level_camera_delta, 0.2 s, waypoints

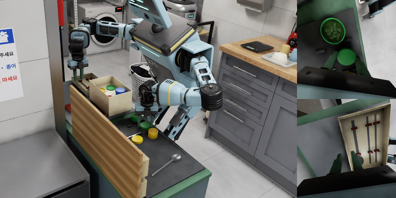R -359 820 1639, 0 100 0, 81 0 59, 28. L 49 882 1282, 0 100 -1, 99 0 12, 54. Base. Camera 903, 4 49 87, 100 -8 0

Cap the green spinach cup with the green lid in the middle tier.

R500500500 L499496501500500500490 B500500500
